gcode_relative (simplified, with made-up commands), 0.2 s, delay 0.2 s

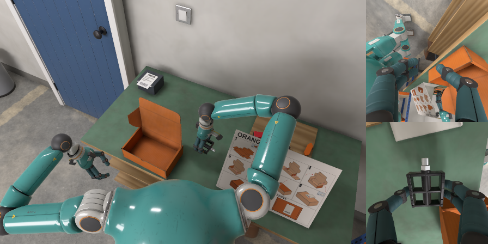R 448 -122 115, 1 -1 -100, -83 56 -1, 62, tips 0 -41 145, 12 38 146, -12 38 147. L 304 307 130, 1 -50 -87, 100 0 2, 36, tips 0 27 146, 12 -26 146, -12 -26 146. Base. Camera -242 -19 1161, 62 0 -79, 1 -100 1

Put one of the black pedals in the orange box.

T1 G91 G1 X-49.4 Y25.1 Z1.7 A-0.1 B0.0 C0.5 S47.3
T2 G91 G1 X0.0 Y0.0 Z0.0 A0.0 B0.0 C0.0 S35.7
